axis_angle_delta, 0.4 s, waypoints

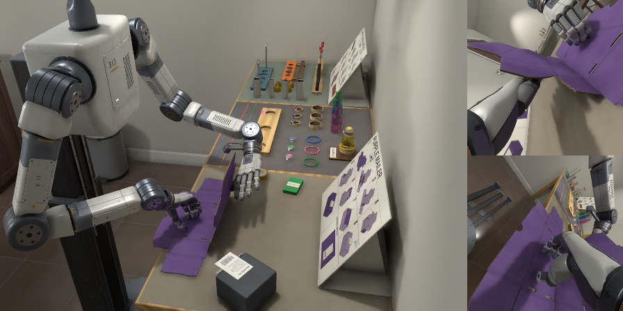R 278 -25 839, 36 2 -93, 6 100 4, 40, tips 14 19 124, 21 74 125, 4 74 125, -12 75 122, -27 77 109. L 471 101 871, 32 -39 -86, 20 92 -35, 29, tips 52 -105 74, 27 -144 97, 5 -154 102, -18 -145 98, -40 -122 85. Base. Camera 675 -1060 1765, -19 83 -53, 98 20 -3

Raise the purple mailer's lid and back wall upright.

right position: 0.0 -0.1 -0.9; rotation: -0.32 0.94 0.15 0.6; gripper: 3.9; thumb: 0.6 0.4 0.0; index: 0.1 0.3 0.1; middle: 0.0 0.0 0.0; ring: 0.0 0.0 0.0; little: 0.0 -0.1 0.0
left position: -5.0 -0.5 -2.5; rotation: -0.78 -0.01 -0.63 0.3; gripper: 2.9; thumb: 0.3 0.0 0.0; index: 0.0 0.1 0.1; middle: 0.0 0.1 0.0; ring: 0.0 0.1 0.1; little: 0.0 0.0 0.0
base: 0.0 0.0 0.0
